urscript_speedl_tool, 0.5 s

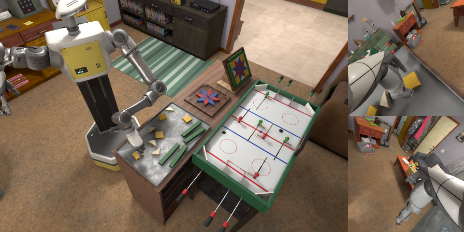R -735 692 650, 0 100 0, 5 0 -100, 104, tips 9 -10 133, 25 112 135, 7 113 135, -11 113 131. L -217 1083 615, 1 100 -1, -65 1 76, 36, tips 13 -14 134, 16 -87 136, 6 -47 81, -10 -43 71. Base. Camera 1129, 0 77 64, 100 0 0

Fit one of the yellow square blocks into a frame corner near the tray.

speedl(in_tool([0.000, 0.000, 0.000, 0.00, 0.00, 0.00]), a=5) # right
rq_move(0) # right
set_thumb([0.000, 0.000, 0.000]) # right
set_index([0.000, 0.000, 0.000]) # right
set_middle([0.000, 0.000, 0.000]) # right
set_ring([0.000, 0.000, 0.000]) # right
speedl(in_tool([0.001, -0.001, 0.037, 0.00, 0.00, 0.00]), a=5) # left
rq_move(166) # left
set_thumb([0.000, 0.000, 0.000]) # left
set_index([0.000, 0.000, 0.000]) # left
set_middle([0.000, 0.000, 0.000]) # left
set_ring([0.000, 0.000, 0.000]) # left
set_base([0.000, 0.000, 0.000])
